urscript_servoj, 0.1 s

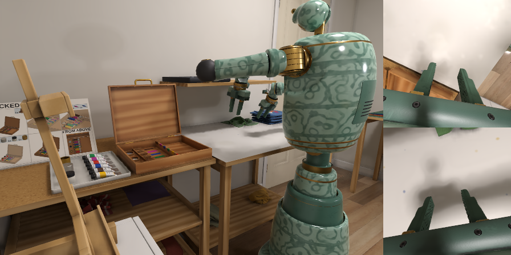R joints 69 48 -89 127 66 -104 -56, 441 -192 120, 50 -8 -86, -16 -99 0, 50. L joints 87 48 -88 135 106 -110 33, 370 169 198, 20 1 -98, -98 -1 -20, 40. Torso joints 359. Base. Camera -412 1126 397, 74 -63 -23, -65 -76 0
servoj([1.1963, 0.8340, -1.5466, 2.2217, 1.1595, -1.8220, -0.9774]) # right
rq_move(140) # right
servoj([1.5130, 0.8375, -1.5397, 2.3630, 1.8507, -1.9248, 0.5800]) # left
rq_move(162) # left
set_torso([0.359])
set_base([0.000, 0.000, 0.0000])

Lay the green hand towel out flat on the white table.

servoj([1.2136, 0.8443, -1.5246, 2.2645, 1.1958, -1.8734, -0.9482]) # right
servoj([1.5861, 0.8443, -1.5576, 2.3933, 1.8906, -1.9214, 0.6042]) # left
set_torso([0.333])
